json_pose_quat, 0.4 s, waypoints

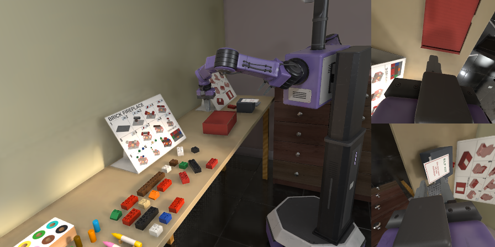R 490 -202 142, 56 26 -78, 71 33 62, 36. L 502 318 163, 6 -13 -99, -91 -42 0, 0. Base. Camera -510 1308 624, 73 -59 -36, -65 -75 -10
{"right": {"position": [0.490, -0.202, 0.142], "rotation": [0.177, 0.509, 0.795, 0.278], "gripper": 0.036}, "left": {"position": [0.502, 0.318, 0.163], "rotation": [0.039, 0.842, -0.535, 0.061], "gripper": 0.000}, "base": [0.000, 0.000, 0.000]}

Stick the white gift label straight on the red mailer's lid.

{"right": {"position": [0.522, -0.187, 0.084], "rotation": [0.204, 0.496, 0.780, 0.322]}, "left": {"position": [0.501, 0.318, 0.163]}}
